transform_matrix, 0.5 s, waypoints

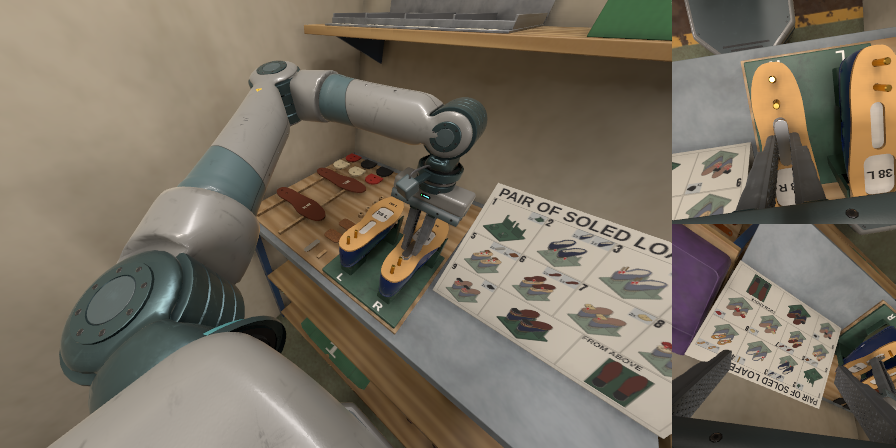R 414 -220 387, 48 26 -84, -47 88 0, 128. L 470 157 157, 0 0 -100, 0 100 0, 15. Base. Camera 115 56 541, 53 49 -69, 68 -73 0
right matrix: -0.741 -0.470 0.479 0.414 -0.394 0.883 0.257 -0.220 -0.544 0.002 -0.839 0.387; gripper: 0.128
left matrix: -1.000 0.000 -0.001 0.470 0.000 1.000 0.004 0.157 0.001 0.004 -1.000 0.157; gripper: 0.015
base: 0.000 0.000 0.000

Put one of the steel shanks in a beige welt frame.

right matrix: -0.743 -0.471 0.476 0.414 -0.396 0.882 0.255 -0.219 -0.540 0.001 -0.842 0.387
left matrix: -1.000 0.000 0.000 0.471 0.000 1.000 0.003 0.155 0.000 0.003 -1.000 0.151; gripper: 0.011
